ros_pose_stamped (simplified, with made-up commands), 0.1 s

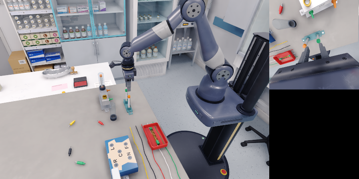R 532 -93 143, 0 4 -100, 2 -100 -4, 36. Base. Camera 648 677 730, -16 -77 -61, -98 19 1
pose: {position: {x: 0.5321, y: -0.0929, z: 0.1425}, orientation: {x: -1.000, y: -0.008, z: 0.002, w: 0.019}}
gripper: {position: 0.0355}
base: {forward: 0.0000, left: 0.0000, turn_left: 0.000}

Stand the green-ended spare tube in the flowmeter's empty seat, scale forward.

pose: {position: {x: 0.5384, y: -0.1078, z: 0.1409}, orientation: {x: -0.999, y: -0.047, z: 0.000, w: 0.003}}
